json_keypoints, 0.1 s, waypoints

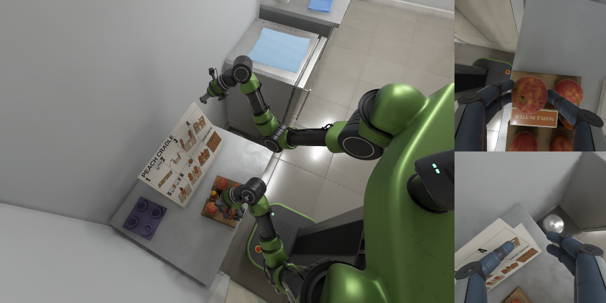R 647 -280 298, 41 -13 -90, -53 -84 -12, 51, tips 0 -35 145, 12 34 146, -12 33 146. L 376 103 106, -3 31 -95, 99 11 1, 49, tips 0 33 145, 12 -33 146, -12 -33 146. Base. Camera 275 226 1036, 23 -37 -90, -89 -46 -4
{"right": {"points": [598.4, -264.7, 406.6, 666.4, -250.5, 302.5, 628.4, -310.3, 293.9], "thumb": [0.0, -34.9, 144.8], "index": [11.5, 33.8, 146.4], "middle": [-11.5, 33.3, 146.3]}, "left": {"points": [379.0, 65.2, 220.0, 410.1, 106.7, 106.4, 341.7, 99.0, 105.7], "thumb": [0.0, 32.9, 145.2], "index": [11.5, -32.9, 146.3], "middle": [-11.5, -33.1, 146.3]}, "base": [0.0, 0.0, 0.000]}

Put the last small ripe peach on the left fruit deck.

{"right": {"points": [598.8, -265.0, 406.6, 666.7, -251.2, 302.5, 629.0, -310.3, 294.0], "thumb": [0.0, -35.1, 144.8], "index": [11.5, 33.5, 146.4], "middle": [-11.5, 33.5, 146.3]}, "left": {"points": [378.5, 64.7, 217.3, 402.4, 105.2, 103.5, 347.7, 98.9, 103.2], "thumb": [0.0, 25.2, 144.0], "index": [11.5, -26.6, 145.2], "middle": [-11.5, -27.2, 145.3]}, "base": [-0.1, 0.0, 0.000]}
